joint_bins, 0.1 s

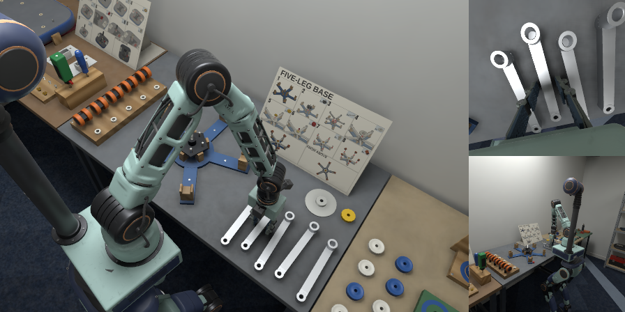R joints -2 37 -28 127 43 25 -71, 379 -147 27, 1 -1 -100, 18 -98 1, 42. Torso joints 331. Base. Camera -66 -431 1091, 43 41 -80, 73 -68 4

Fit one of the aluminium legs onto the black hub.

128 128 128 128 128 128 128 4 128 128 128 128
